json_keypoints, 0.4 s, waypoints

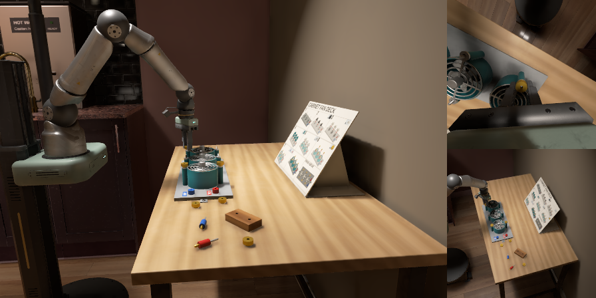R 495 98 94, 0 0 -100, -55 84 0, 23. Camera 559 -1179 374, 7 97 -23, 100 -7 -2
{"arm": {"points": [495.0, 98.2, 213.9, 506.3, 79.7, 93.9, 482.8, 115.8, 93.9]}}

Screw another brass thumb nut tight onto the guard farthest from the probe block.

{"arm": {"points": [496.0, 96.2, 213.9, 498.2, 86.2, 93.9, 492.7, 105.8, 93.9]}}
